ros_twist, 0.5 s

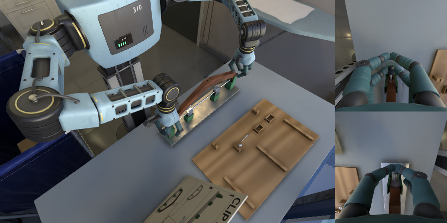R 396 -84 78, 7 -9 -99, -100 1 -7, 0, tips 19 2 129, 19 13 132, -19 36 131, -19 -37 131. L 390 375 83, 0 12 -99, 100 0 0, 0, tips 19 4 131, 19 -9 130, -19 -14 131, -19 14 131. Base. Camera 656 -276 682, -45 34 -83, 66 75 -4

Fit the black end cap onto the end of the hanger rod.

right_twist: {linear: {x: 0.000, y: 0.000, z: 0.000}, angular: {x: 0.00, y: 0.00, z: 0.00}}
right_gripper: {position: 0.000}
right_thumb: {thumb_x: 0.000, thumb_y: 0.000, thumb_z: 0.000}
right_index: {index_x: 0.000, index_y: 0.000, index_z: 0.000}
right_middle: {middle_x: 0.000, middle_y: 0.000, middle_z: 0.000}
right_ring: {ring_x: 0.000, ring_y: 0.000, ring_z: 0.000}
left_twist: {linear: {x: -0.001, y: -0.019, z: 0.001}, angular: {x: 0.00, y: 0.00, z: 0.00}}
left_gripper: {position: 0.000}
left_thumb: {thumb_x: 0.000, thumb_y: 0.000, thumb_z: 0.000}
left_index: {index_x: 0.000, index_y: 0.000, index_z: 0.000}
left_middle: {middle_x: 0.000, middle_y: 0.000, middle_z: 0.000}
left_ring: {ring_x: 0.000, ring_y: 0.000, ring_z: 0.000}
cmd_vel: {linear: {x: 0.000, y: 0.000}, angular: {z: 0.000}}
